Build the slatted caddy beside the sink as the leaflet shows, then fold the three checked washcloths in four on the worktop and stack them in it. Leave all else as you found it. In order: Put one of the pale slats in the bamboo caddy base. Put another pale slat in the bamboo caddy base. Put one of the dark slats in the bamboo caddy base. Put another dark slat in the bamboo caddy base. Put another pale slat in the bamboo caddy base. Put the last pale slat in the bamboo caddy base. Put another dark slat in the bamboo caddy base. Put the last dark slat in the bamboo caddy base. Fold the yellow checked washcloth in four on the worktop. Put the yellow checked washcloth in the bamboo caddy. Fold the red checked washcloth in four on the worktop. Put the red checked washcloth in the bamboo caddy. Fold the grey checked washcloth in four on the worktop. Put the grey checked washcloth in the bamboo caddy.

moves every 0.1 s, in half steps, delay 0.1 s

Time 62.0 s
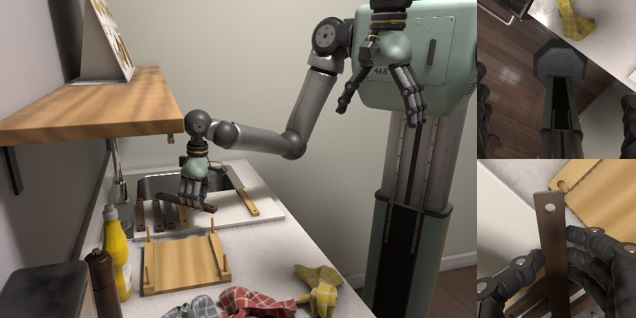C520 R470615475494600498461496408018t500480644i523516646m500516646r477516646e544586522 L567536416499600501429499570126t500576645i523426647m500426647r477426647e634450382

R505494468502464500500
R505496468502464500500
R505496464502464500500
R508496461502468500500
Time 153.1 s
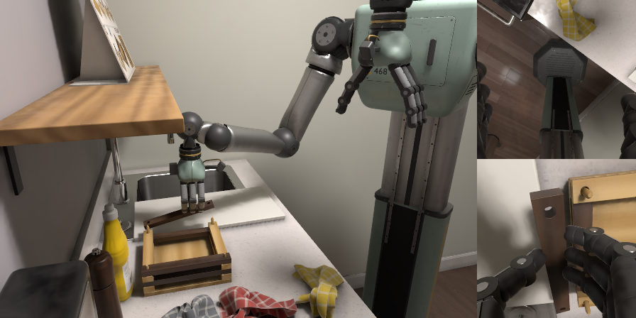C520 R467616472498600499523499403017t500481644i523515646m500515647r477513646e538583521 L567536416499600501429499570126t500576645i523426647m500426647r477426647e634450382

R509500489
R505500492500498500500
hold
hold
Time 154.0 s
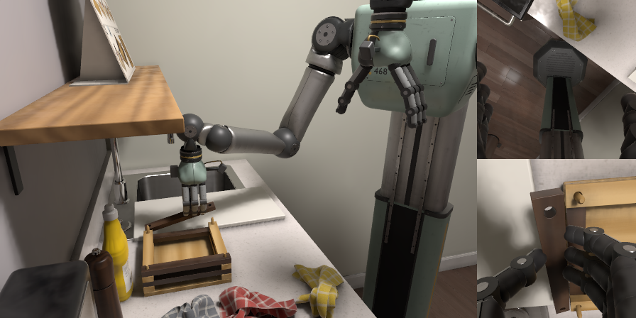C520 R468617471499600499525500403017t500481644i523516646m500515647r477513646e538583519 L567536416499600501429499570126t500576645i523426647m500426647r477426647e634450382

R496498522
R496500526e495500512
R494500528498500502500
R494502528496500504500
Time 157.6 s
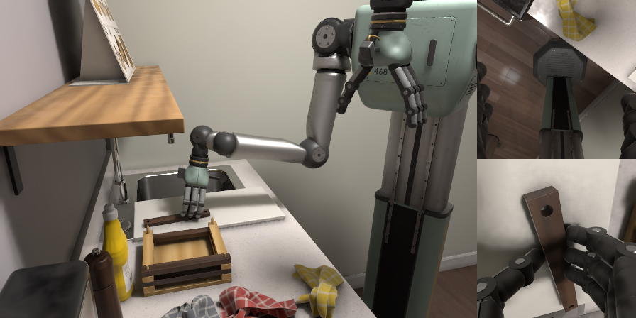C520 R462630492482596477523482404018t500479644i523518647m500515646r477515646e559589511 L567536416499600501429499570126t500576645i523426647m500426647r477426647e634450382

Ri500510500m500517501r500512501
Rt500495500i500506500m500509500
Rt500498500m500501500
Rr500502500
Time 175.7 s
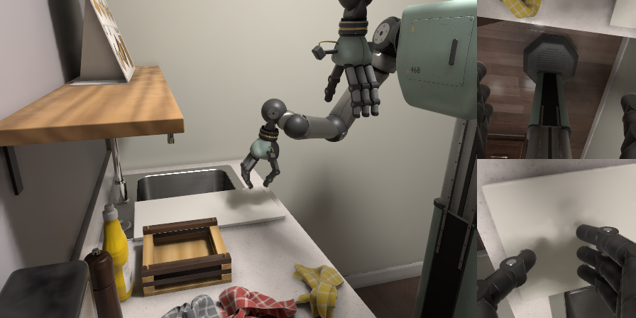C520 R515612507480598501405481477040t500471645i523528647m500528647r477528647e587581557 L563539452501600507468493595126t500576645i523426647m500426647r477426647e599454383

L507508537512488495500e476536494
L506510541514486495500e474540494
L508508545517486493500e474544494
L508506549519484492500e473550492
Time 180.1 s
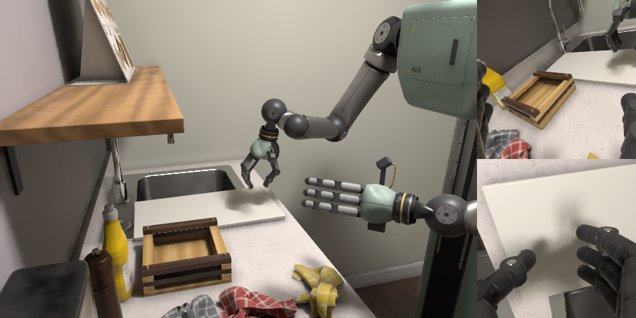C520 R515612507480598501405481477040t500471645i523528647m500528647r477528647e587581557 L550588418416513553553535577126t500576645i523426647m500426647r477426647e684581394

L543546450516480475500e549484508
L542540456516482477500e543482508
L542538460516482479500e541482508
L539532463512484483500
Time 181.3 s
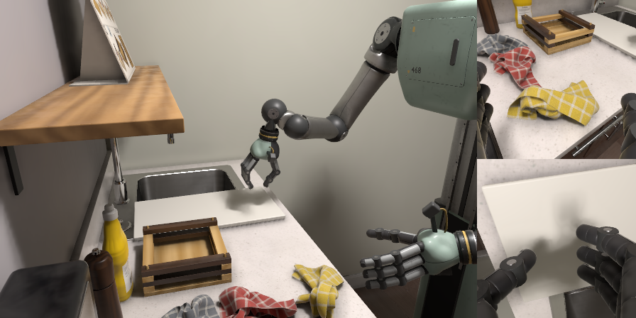C520 R515612507480598501405481477040t500471645i523528647m500528647r477528647e587581557 L569606398411531533535500594126t500576645i523426647m500426647r477426647e704572398

L502498502500500500500
L502498502
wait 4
L504496502
hold
hold
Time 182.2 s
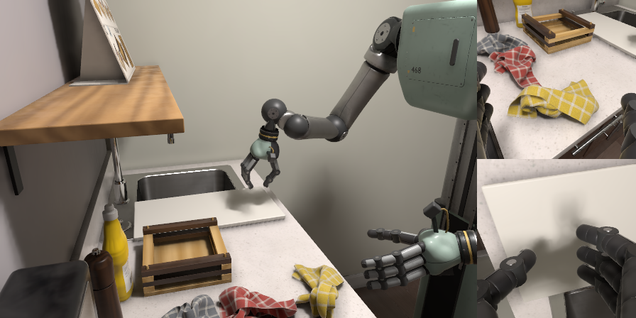C520 R515612507480598501405481477040t500471645i523528647m500528647r477528647e587581557 L570605398411531533535500594126t500576645i523426647m500426647r477426647e704572398

hold
Rt500499501i500502500m500501500r500501500
Rt500491503i500512502m500509502r500512502
Rt500475505i500535503m500525504r500535503
Rt500464502i500559491m500538501r500559491
Rt500461497i500554485m500536497r500554485
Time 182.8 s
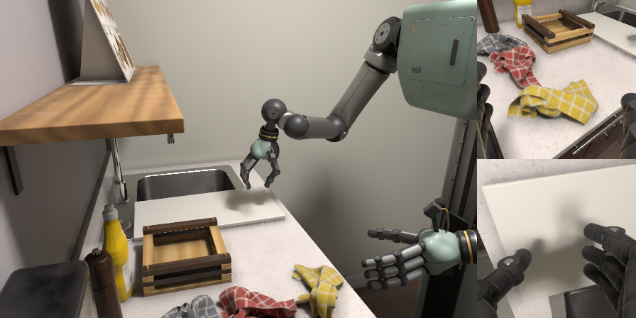C520 R515612507480598501405481477058t500462648i523542650m500538649r477542650e587581557 L570605398411531533535500594126t500576645i523426647m500426647r477426647e704572398

Rt500474496
Rt500486496i500516490r500515491
Ri500511492r500511491
Ri500508494
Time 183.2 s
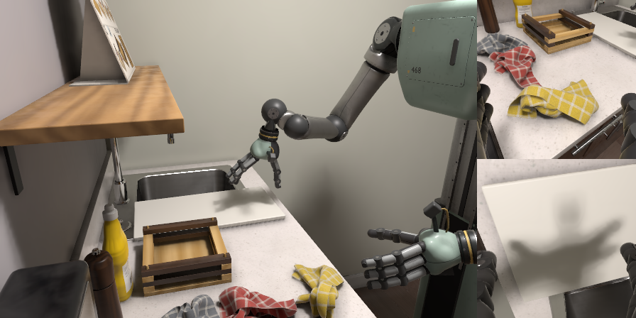C520 R515612507480598501405481477126t500427646i523596634m500573647r477596635e587581557 L570605398411531533535500594126t500576645i523426647m500426647r477426647e704572398

hold
R500498500502500502500
R496498500504498504500
R492496499507496507500
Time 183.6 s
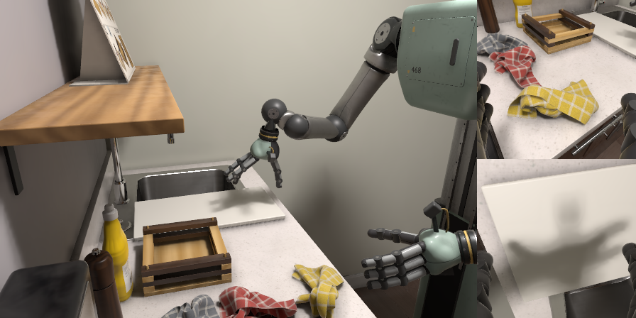C520 R515612507479598501405480476126t500425645i523603629m500574647r477602629e587581557 L570605398411531533535500594126t500576645i523426647m500426647r477426647e704572398

R490496495509494511500
R485494493513490515500
R483494490516488520500
R481494486516486522500
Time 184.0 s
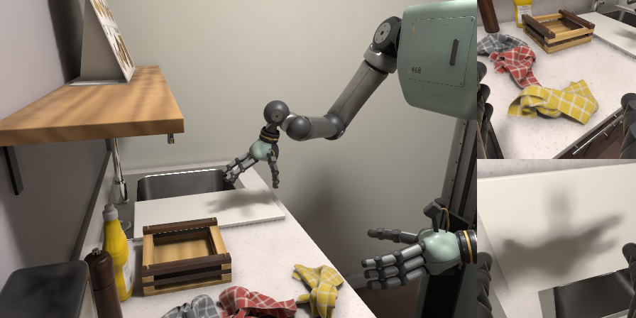C520 R512612506472596507408475470126t500425645i523603629m500574647r477602629e585580559 L570605398411531533535500594126t500576645i523426647m500426647r477426647e704572398

R480496482516482525500e486486517
R480498478518480528500e486484521
R483500470517476530500e482480524
R481500460513468533500
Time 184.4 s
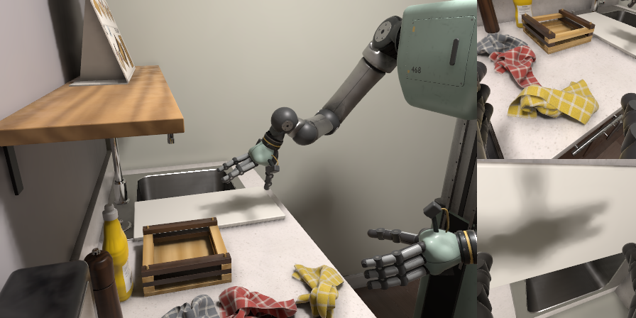C520 R507611502453587515418464455126t500425645i523603629m500574646r477602629e580576563 L570605398411531533535500594126t500576645i523426647m500426647r477426647e704571398

R477496444509458539500
R474490425504452541500e480476520
R478486408499446538500e480478516
R489482397495440534500e487484513
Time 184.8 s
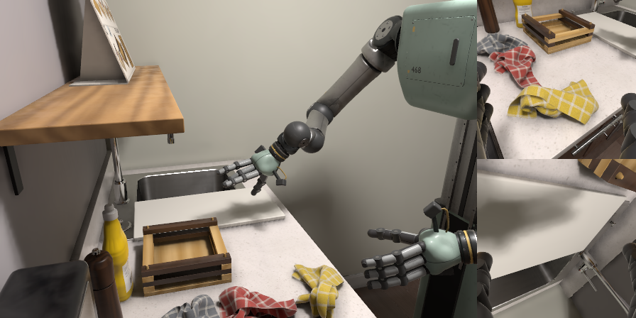C520 R501610489429570504447450432126t500425645i523603629m500574646r477602629e575570568 L570605398411531533535500594126t500576645i523426647m500426647r477426647e704571398

R506484388491436529500e489486511
R526490388488436525500e489486511 L502498502
R550498390486434519500e487484511
R569506396487430513500e485480511
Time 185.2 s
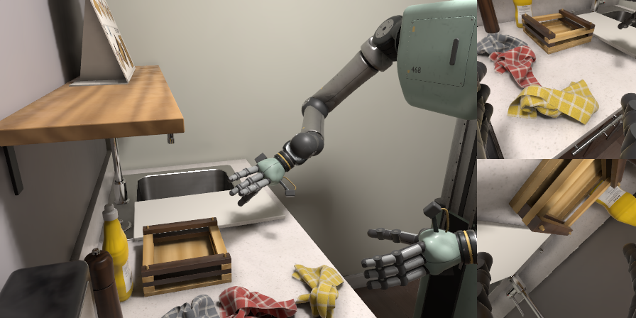C520 R502608465422553466493439421126t500425645i523603629m500574646r477602629e571566570 L570605398411531533535500594126t500576645i523426647m500426647r477426647e704572398

R583514407488430505500e481476508
R590520418488430497500e474474502
R585526429493434491500e463468491
R569532444499438484500e450458475
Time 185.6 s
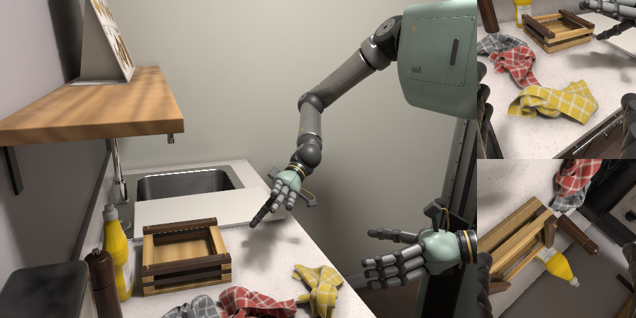C520 R519611443447545428533433434126t500425645i523603629m500574646r477602629e567562571 L570606398411531533535500594126t500576645i523426647m500426647r477426647e704572398

R548530462506446476500e445450467
R529528485512454473500e443444463
R516524505519462472500e447442463
R508518519523468472500e453444462
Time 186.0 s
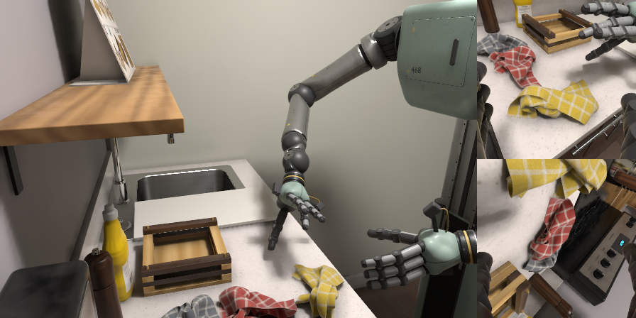C520 R532618435486552416546428448126t500425645i523603629m500574646r477602629e556552565 L570606398411531533535500594126t500576645i523426647m500426647r477426647e704572398

R502512528523476472500e461446464
R495504536524482474500e465448467
R492498539524488476500e470452473
R490494539522492478500e476458476
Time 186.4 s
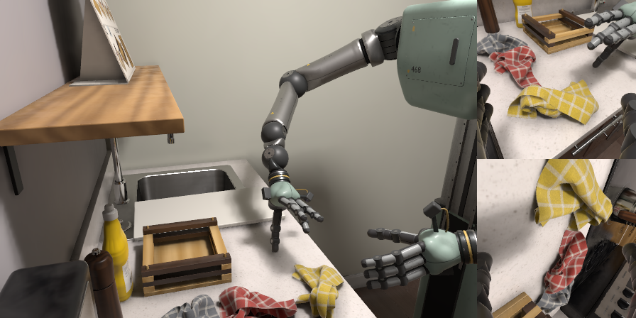C520 R533622441513566426541428444126t500425645i523603629m500574646r477602629e548541558 L570605398411531533535500594126t500576645i523426647m500426647r477426647e704571398

R491492533518496481500e482464478
R492490527515498485500
R494490524513498489500
R497492516508498495500
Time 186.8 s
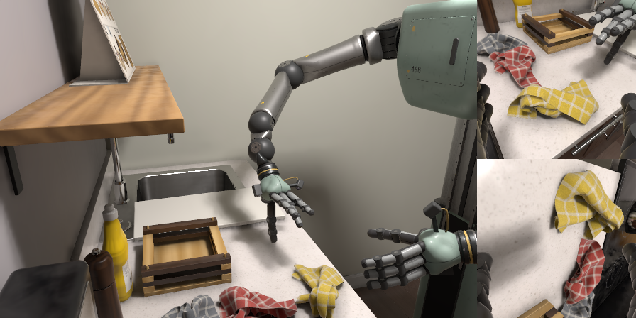C520 R531621449525573436533431435126t500425645i523603629m500574646r477602629e544533555 L570606398411531533535500594126t500576645i523426647m500426647r477426647e704571398

R499496508
R500498504500500498500
hold
R502498500500500500500
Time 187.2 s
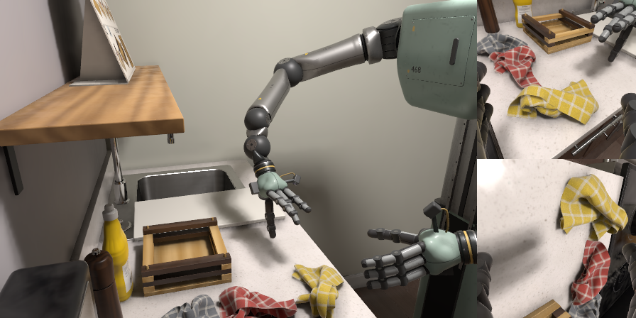C520 R530620451528574439531433433126t500425645i523603629m500574646r477602629e543531554 L570606398411531533535500594126t500576645i523426647m500426647r477426647e704571398

hold
Rt500503500m500496500
R504498498502500502500t500507500m500493500
R504500496504500502500t500509500m500491500
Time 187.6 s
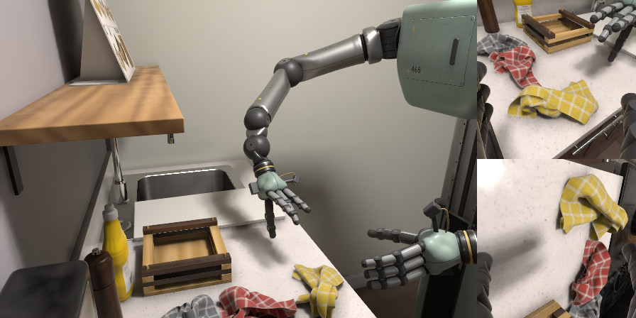C520 R530620451528574439531433432126t500425645i523603629m500573647r477602629e543531554 L570605398411531533535500594126t500576645i523426647m500426647r477426647e704571398

R507500493508500503500t500510500m500490500
R507500491510500505500t500509500m500490500
R509500487510500505500t500508500m500489500
R509502487512500505500t500507500m500489500
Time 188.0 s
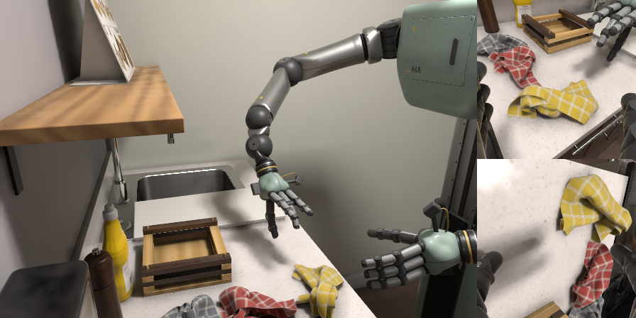C520 R531620449526578443533437429105t500437646i523603629m500560647r477602629e543530551 L570605398411531533535500594126t500576645i523426647m500426647r477426647e704571398

R509502487511500507500t500506499m500489500
R509500485511500507500t500506499m500489500
R511500485514500505500t500507499m500489500
R509502487514500505500t500508500m500488500
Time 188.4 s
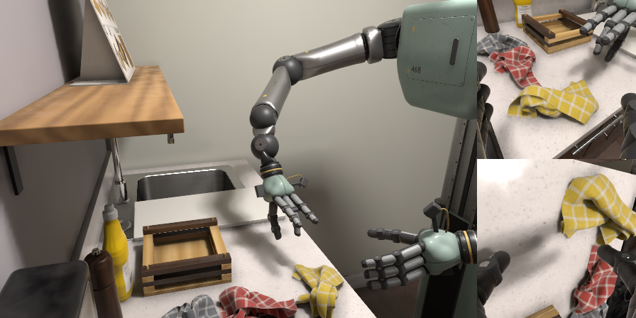C520 R532621446523583450535445424085t500444645i523603629m500547647r477602629e542529545 L570606398411531533535500594126t500576645i523426647m500426647r477426647e704571398

R509502485511500507500t500509500m500488500
R509500485511500507500t500509500m500494500
R509500487512500505500t500509500m500495500
R509502487512500505500t500509500m500496500
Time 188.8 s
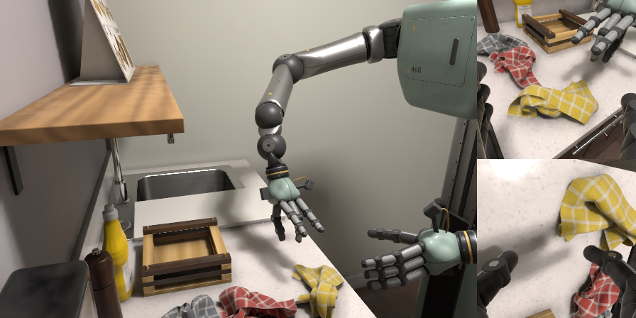C520 R534622442519589458538454420063t500453645i523603629m500534647r477602629e541527538 L570606398411531533535500594126t500576645i523426647m500426647r477426647e704571398

R511502487512500505500t500509500
R511502485512500505500t500510500
R509502487513500507500t500505499i500499501m500489498r500499501e502486454
R509500487513500507500t500501500i500500499m500499500r500500501e502484452
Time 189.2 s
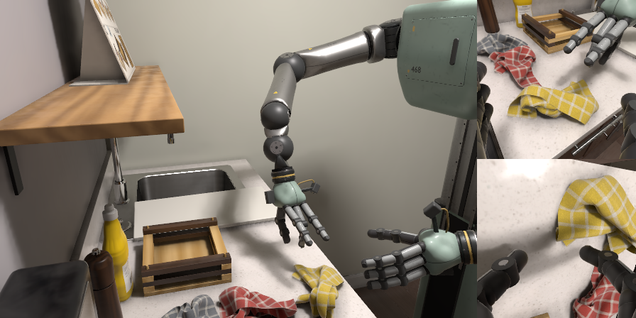C520 R536623439516593466539462416050t500463645i523603629m500531647r477602629e541526530 L570606398411531533535500594126t500576645i523426647m500426647r477426647e704571398

R511502485512500505500t500502500
R509502485512500505500t500503500
R509502487511500507500i500502498
R509502487511500507500i500502498
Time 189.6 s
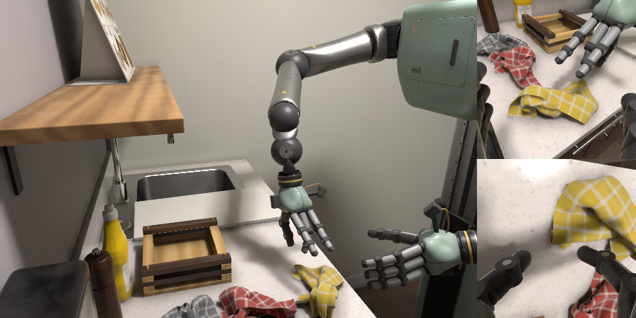C520 R537624436512596475540472413045t500466645i523599632m500529647r477603629e542523520 L570606398411531533535500594126t500576645i523426647m500426647r477426647e704572398

R509504489512500505500m500501500
R509504489510500505500
R507508493506500503500i500502498
R504512496504500502500
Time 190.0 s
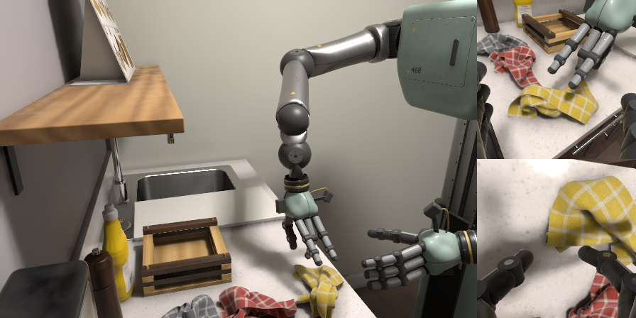C520 R539625433508598483542481411044t500468645i523598633m500530647r477602629e544523511 L570606398411531533535500594126t500576645i523426647m500426647r477426647e704572398

R504514498
R504516500i500503498
R502516500
R502516498i500504497
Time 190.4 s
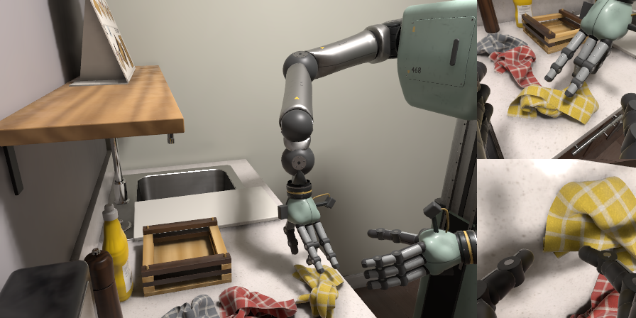C520 R539628432507599485542483411044t500468645i523597634m500530647r477602629e546525508 L570606398411531533535500594126t500576645i523426647m500426647r477426647e704572398

R502516498i500505496
R504516500
R502516500
R502514500
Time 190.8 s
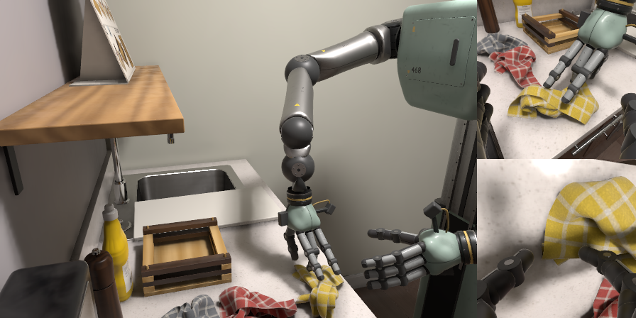C520 R539632431507599485542483411044t500468645i523602630m500530647r477602629e547527507 L570606398411531533535500594126t500576645i523426647m500426647r477426647e704572398

R502512500
R502510500
R504508500
hold
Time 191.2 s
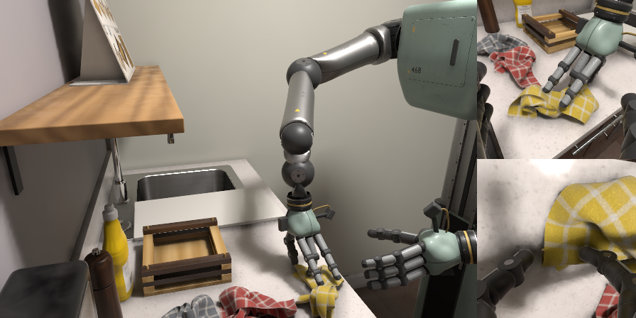C520 R539635430507599485542483411044t500468645i523603629m500530647r477602629e548529505 L570606398411531533535500594126t500576645i523426647m500426647r477426647e704572398

hold
R502502502t500503500m500496500
Rt500505500m500495500
Rm500495500
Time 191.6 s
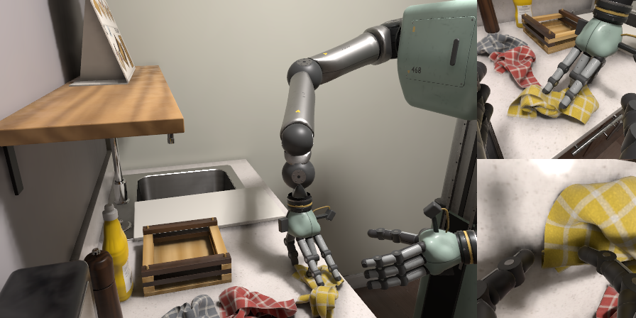C520 R539636430507599485542484411042t500469645i523603629m500528647r477602629e549529505 L570606398411531533535500594126t500576645i523426647m500426647r477426647e704572398

Rt500504500m500495500
R504502500t500504500m500495500
Rt500504500m500495500
Rt500504500m500495500
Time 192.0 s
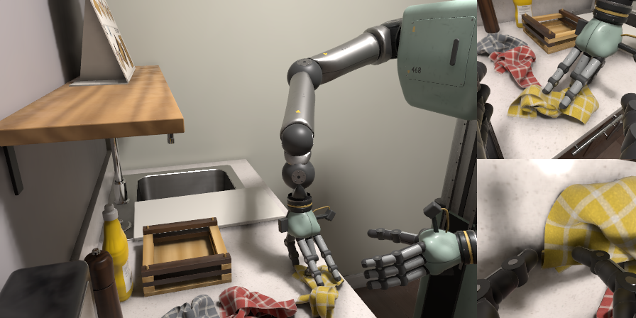C520 R540636430507599485542484411030t500473645i523603629m500521647r477602629e549529505 L570606398411531533535500594126t500576645i523426647m500426647r477426647e704572398

Rt500504501m500495500
Rt500504501m500495500
Rt500504500m500494500
Rt500505500m500494500
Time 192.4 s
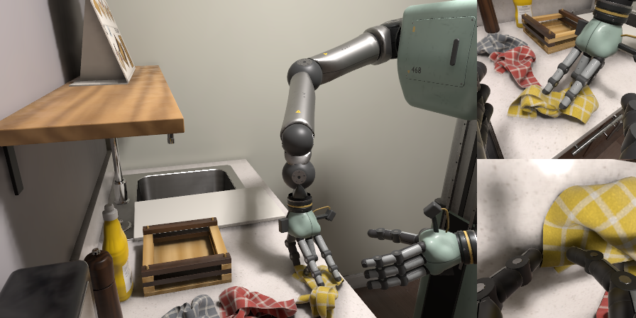C520 R540636430507599485542484411021t500477645i523603629m500516647r477602629e549529505 L570605398411531533535500594126t500576645i523426647m500426647r477426647e704572398

Rt500505500m500494500
Rt500505500m500494500
R502500502t500505500m500494500
Rt500505500m500494499
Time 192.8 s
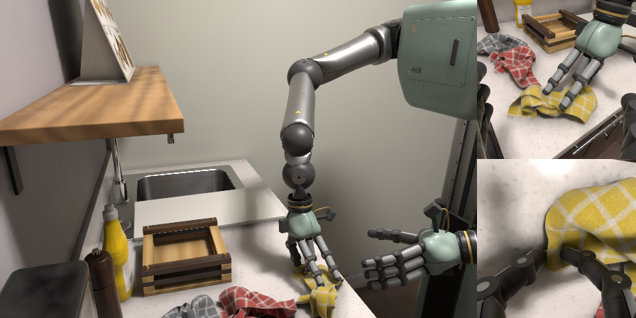C520 R540636430507599485542484411011t500481645i523603629m500510647r477602629e549529505 L570606398411531533535500594126t500576645i523426647m500426647r477426647e704572398

Rt500505500m500493499
Rt500505500m500494499
Rt500505500m500495500
Rt500505500m500495500
Rt500506499
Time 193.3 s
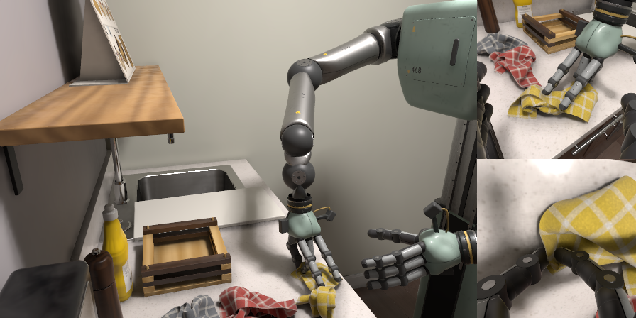C520 R540636430507599485542483411001t500486646i523603629m500505648r477602629e549529505 L570605398411531533535500594126t500576645i523426647m500426647r477426647e704572398

Rt500503499m500496498
Rt500512495i500498502m500482491r500499501
Rt500522489i500495504m500467479r500496504
Rt500530482i500494505m500458467r500494505
Ri500494505r500493506
R502502502i500494505m500459468r500494505
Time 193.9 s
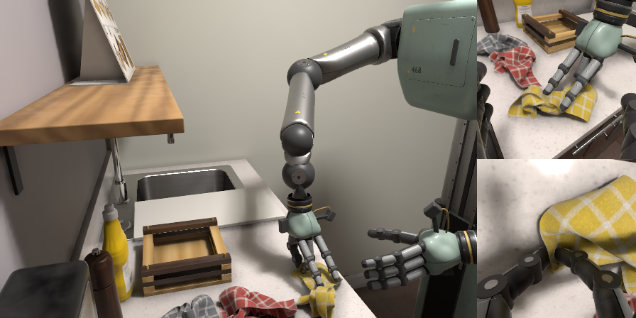C520 R540636430507599485542483411000t500487646i523598633m500504647r477599632e549529505 L570606398411531533535500594126t500576645i523426647m500426647r477426647e704572398

Ri500494505r500494505
R502504502i500493505r500494504
hold
Rr500496502
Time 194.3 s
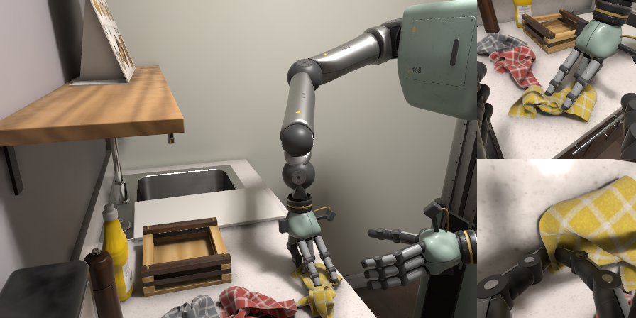C520 R540636430507599485542483411000t500487646i523592638m500504647r477592638e549529505 L570605398411531533535500594126t500576645i523426647m500426647r477426647e704572398

Ri500498501r500495503
Ri500498501r500494503
R502506502i500497502r500494503
Ri500496502
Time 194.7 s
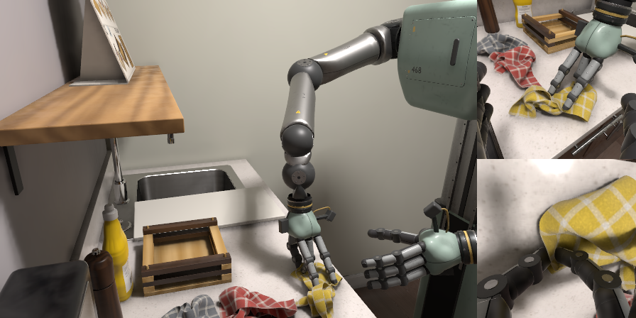C520 R540636430507599485542483411000t500487646i523588641m500504647r477586641e549529505 L570606398411531533535500594126t500576645i523426647m500426647r477426647e704572398

Rt500529483r500495502
Ri500498501r500495502
R502508502i500497501
hold
Ri500497501
Ri500496501
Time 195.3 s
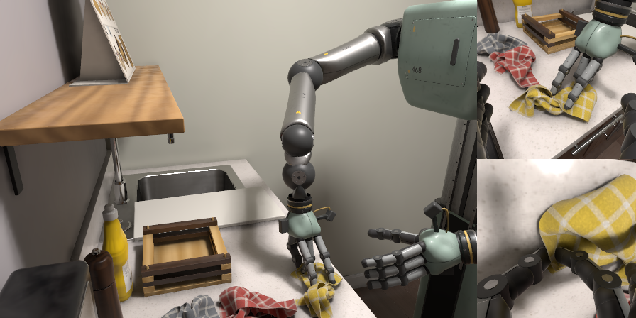C520 R540636430507599485542483411000t500487645i523578645m500504647r477578645e549530505 L570605398411531533535500594126t500576645i523426647m500426647r477426647e704572398

R502510502
Ri500498501
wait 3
R502506502
R502502502
R502494504
R502484504
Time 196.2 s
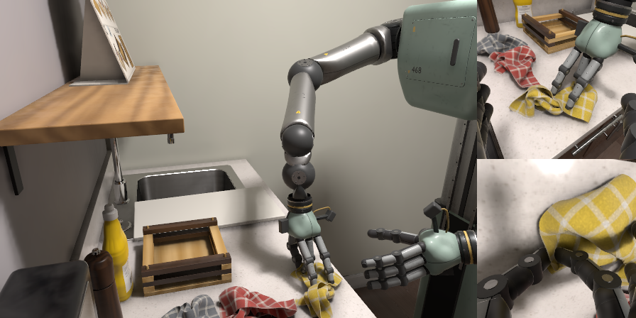C520 R540636430507599485542484411000t500487646i523578645m500504647r477578645e549530505 L570606398411531533535500594126t500576645i523426647m500426647r477426647e704572398

R502474502
R504468502
R502466504
R502466504
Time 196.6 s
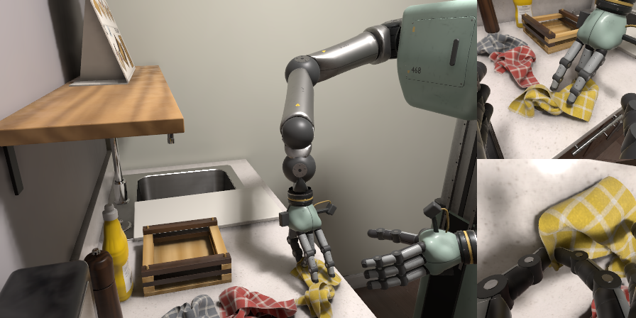C520 R540631430507599485542483411000t500487646i523578645m500504647r477578645e547527506 L570605398411531533535500594126t500576645i523426647m500426647r477426647e704572398

R500466504496504498500e490478517
R501462508492506497500
R499458514490510497500
R501456516486514497500
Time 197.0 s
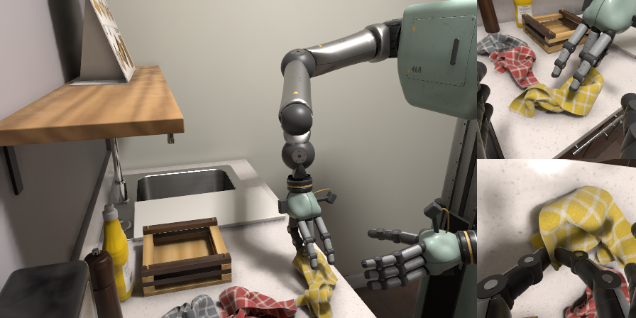C520 R540623431507598481539480410000t500487646i523578645m500504647r477578645e545523511 L570606398411531533535500594126t500576645i523426647m500426647r477426647e704571398

R498452518482518496500
R498450520480518496500
R498450520480518496500
R500450520480520494500
